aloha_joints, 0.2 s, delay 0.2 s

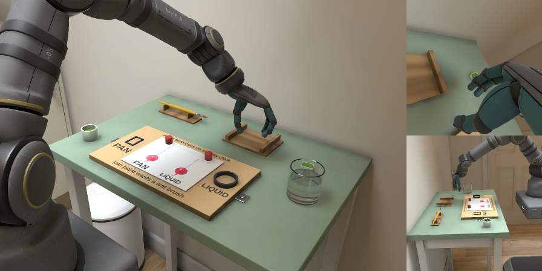R joints -30 35 -34 93 -23 42 79, 563 -62 879, 0 -2 -100, 49 -87 1, 41, tips 13 12 104, 20 66 105, 5 67 106. Torso joints 479. Base. Camera -77 -404 1248, 71 53 -47, 60 -80 1
[-0.515, 0.612, -0.595, 1.619, -0.394, 0.728, 1.375, 0.51, 0.013, 0.012, 0.104, 0.020, 0.066, 0.105, 0.005, 0.067, 0.106, 0.479, 0.000, 0.000, 0.000]

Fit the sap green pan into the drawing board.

[-0.213, 0.910, -0.574, 1.178, -0.241, 0.902, 1.352, 0.52, 0.012, 0.012, 0.105, 0.020, 0.066, 0.105, 0.005, 0.066, 0.106, 0.479, 0.000, 0.000, 0.000]
